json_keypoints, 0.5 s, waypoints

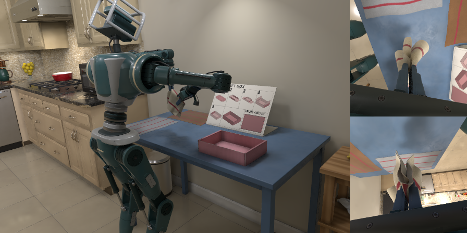R 385 -43 1002, 1 77 -63, -100 -6 -8, 4. L 398 30 1081, -2 -6 -100, 93 -38 0, 5. Base. Camera -717 -1188 1374, 65 70 -28, 72 -69 -7
{"right": {"points": [384.4, -135.7, 1077.5, 397.2, -42.0, 1002.6, 373.4, -43.4, 1000.7]}, "left": {"points": [401.1, 37.8, 1200.8, 409.8, 25.4, 1081.1, 387.0, 34.7, 1081.0]}, "base": [0.0, 0.0, 0.000]}

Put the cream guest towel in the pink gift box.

{"right": {"points": [398.2, -130.5, 1101.8, 410.9, -73.5, 996.4, 389.5, -74.2, 995.7]}, "left": {"points": [407.8, 36.5, 1169.8, 415.7, 25.7, 1050.2, 396.1, 29.8, 1050.2]}, "base": [0.0, -0.1, 0.000]}
